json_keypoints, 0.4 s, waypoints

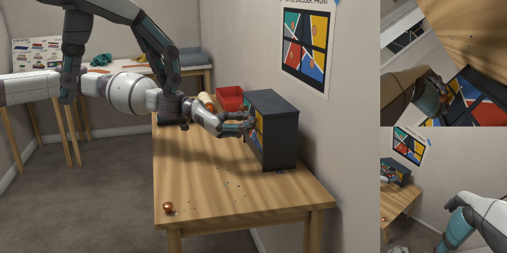R 686 -249 415, 0 0 -100, 100 0 0, 119, tips 21 -14 152, 30 130 154, 6 130 155. L 995 216 154, 100 1 1, -1 98 20, 16, tips 22 -39 153, 34 -75 154, 9 -75 154. Base. Camera 749 -716 536, 7 92 -38, 99 -10 -7
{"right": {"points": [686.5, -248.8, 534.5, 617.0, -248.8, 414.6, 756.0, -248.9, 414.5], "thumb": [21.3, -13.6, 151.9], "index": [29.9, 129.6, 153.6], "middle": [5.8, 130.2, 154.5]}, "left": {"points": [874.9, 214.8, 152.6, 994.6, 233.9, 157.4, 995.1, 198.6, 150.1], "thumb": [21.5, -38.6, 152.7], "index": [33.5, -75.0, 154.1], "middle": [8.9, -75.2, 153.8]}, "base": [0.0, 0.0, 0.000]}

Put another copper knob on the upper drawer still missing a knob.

{"right": {"points": [687.3, -249.4, 533.9, 617.7, -249.3, 414.0, 756.7, -249.3, 413.9], "thumb": [21.2, -13.5, 151.9]}, "left": {"points": [875.3, 214.6, 153.8, 995.2, 223.3, 160.6, 995.3, 207.6, 147.0], "thumb": [24.2, -60.9, 145.4], "index": [31.6, -64.3, 150.6], "middle": [8.2, -66.7, 149.9]}, "base": [0.0, 0.1, 0.000]}
